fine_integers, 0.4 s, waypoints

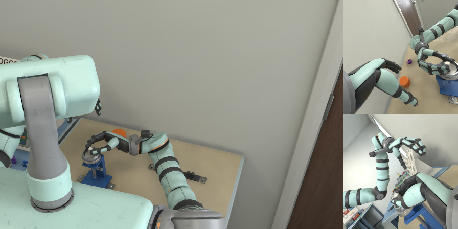R 422 137 147, -83 56 6, 56 83 6, 12, tips 13 25 105, 17 51 105, 4 49 106. L 518 197 185, -13 -14 -98, -62 78 -2, 78, tips 13 6 104, 18 -85 105, 4 -85 106. Base. Camera -299 -282 931, 75 19 -63, 25 -97 1
42234,13709,14717,-4060,-14828,-5208,1193,1282,2542,10483,1733,5054,10512,416,4936,10552,51770,19709,18474,9751,-28006,1277,7826,1278,617,10447,1777,-8465,10536,362,-8473,10568,0,0,0

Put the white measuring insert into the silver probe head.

42239,13650,15126,-4065,-14830,-5202,2202,1282,2242,10483,1732,5567,10509,315,5679,10548,57094,16468,19492,10027,-28976,669,7820,1281,610,10450,1774,-8458,10539,362,-8495,10566,-3,19,1
